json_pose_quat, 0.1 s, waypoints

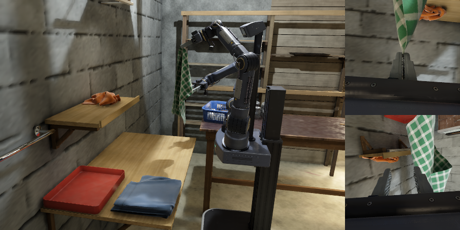R 367 -178 425, 57 78 -26, -81 59 1, 41. L 405 50 728, 88 -1 -47, 2 100 0, 2. Base. Camera 197 1696 770, 15 -95 -27, -99 -16 2
{"right": {"position": [0.367, -0.178, 0.425], "rotation": [0.542, -0.358, 0.707, 0.279], "gripper": 0.041}, "left": {"position": [0.405, 0.050, 0.728], "rotation": [0.516, 0.006, 0.857, -0.004], "gripper": 0.002}, "base": [0.000, 0.000, 0.000]}

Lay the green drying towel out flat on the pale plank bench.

{"right": {"position": [0.367, -0.176, 0.423], "rotation": [0.543, -0.363, 0.701, 0.287]}, "left": {"position": [0.409, 0.049, 0.722], "rotation": [0.515, 0.037, 0.856, -0.022], "gripper": 0.000}}
